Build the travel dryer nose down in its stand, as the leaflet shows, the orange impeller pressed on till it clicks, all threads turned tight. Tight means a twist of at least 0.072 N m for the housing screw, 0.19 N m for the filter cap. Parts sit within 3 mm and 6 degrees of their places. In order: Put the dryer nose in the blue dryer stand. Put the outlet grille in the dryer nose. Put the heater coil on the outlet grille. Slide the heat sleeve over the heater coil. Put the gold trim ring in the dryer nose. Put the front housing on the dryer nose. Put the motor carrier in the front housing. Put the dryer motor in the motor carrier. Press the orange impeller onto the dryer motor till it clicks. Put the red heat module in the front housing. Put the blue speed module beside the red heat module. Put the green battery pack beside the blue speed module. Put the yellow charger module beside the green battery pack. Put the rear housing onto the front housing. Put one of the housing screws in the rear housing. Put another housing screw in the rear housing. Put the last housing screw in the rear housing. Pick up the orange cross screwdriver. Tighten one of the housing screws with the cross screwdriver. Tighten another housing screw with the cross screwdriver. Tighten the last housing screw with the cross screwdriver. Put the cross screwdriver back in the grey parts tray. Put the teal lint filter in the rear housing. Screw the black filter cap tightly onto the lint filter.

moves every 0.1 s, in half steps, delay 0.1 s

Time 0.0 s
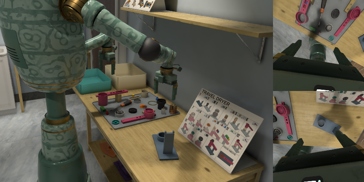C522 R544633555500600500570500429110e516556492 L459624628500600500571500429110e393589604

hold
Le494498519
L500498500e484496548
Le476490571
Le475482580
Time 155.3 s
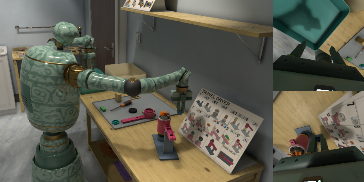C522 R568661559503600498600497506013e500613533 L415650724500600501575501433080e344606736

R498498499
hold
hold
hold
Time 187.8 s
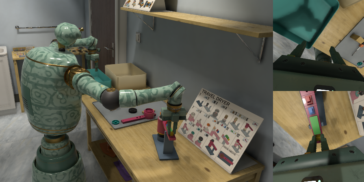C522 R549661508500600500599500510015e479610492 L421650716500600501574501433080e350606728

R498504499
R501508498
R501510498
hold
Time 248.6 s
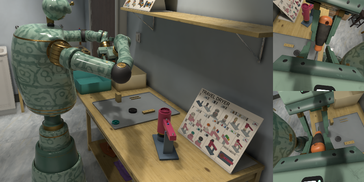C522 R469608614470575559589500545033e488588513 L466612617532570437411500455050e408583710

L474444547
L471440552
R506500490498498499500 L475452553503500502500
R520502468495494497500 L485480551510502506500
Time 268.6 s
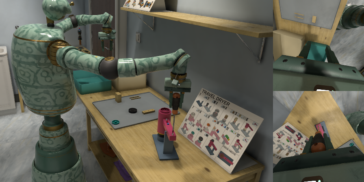C522 R550623501500600500400500498033e478577493 L452605689500600500411500455050e387559720

R503500502500382500500
R502500501498380499500
R502498501498380499500
R501498503500378500500
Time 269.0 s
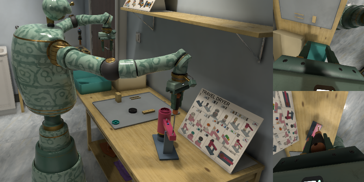C522 R550623502500600500436500423033e479578495 L452605689500600500411500455050e387559720

R500498504500378500500e503502504
R500500504500378500500
R500498504500378500500
R498498503500380500500
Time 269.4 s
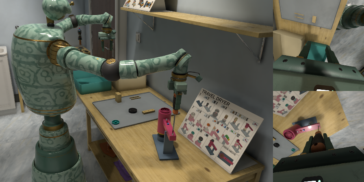C522 R551623503500600500529501404033e480580496 L452605689500600500411500455050e387559720

R496498503500380500500
R496498503500380500500
R496500503498378499500
R495500502498378499500
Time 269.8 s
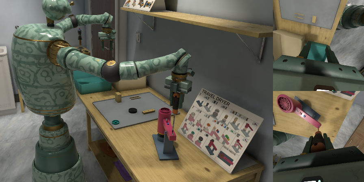C522 R550623503500600500592500460033e480582496 L452605689500600500411500455050e387559720

R495500502500378500500
R495498502500380500500
R494498499500380500500
R495498497500378500500e496504495
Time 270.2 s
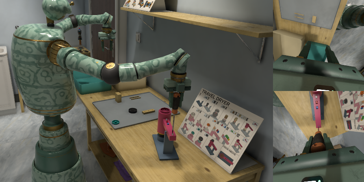C522 R549623504500600500594500535033e479583496 L452605689500600500411500455050e387559720

R495498497500378500500
R497498498500380500500
R497500496500388500500
R499504497500428500500
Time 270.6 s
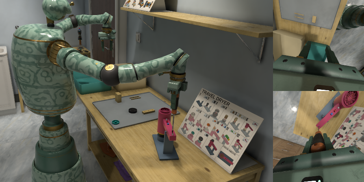C522 R549623503500600500534500594033e479585495 L452605689500600500411500455050e387559720

R498510499
R497508501500502500500
R497502501500522500500
R499500502500560500500
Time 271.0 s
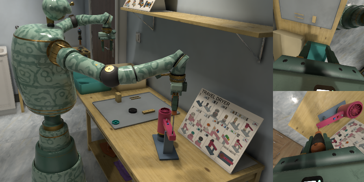C522 R549624503500600499516500599033e479586495 L452605689500600500411500455050e387559720

R501500503502596501500
R503500504502614501500
R503500504500618500500
R503500504500618500500
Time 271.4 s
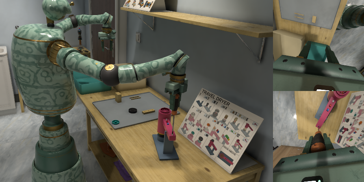C522 R549624503500600499574500567033e479585495 L452605689500600500411500455050e387559720

R502500501502620501500
R503500499503618499500
R503500499502618501500
R503500499502618501500
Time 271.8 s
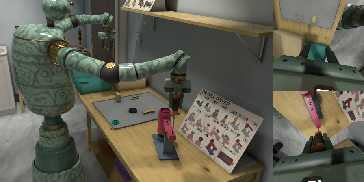C522 R550624503500600499599500487033e479583495 L452605689500600500411500455050e387559720

R503500499500620500500
R501498498500620500500
R502498497503618499500
R500498496503618499500
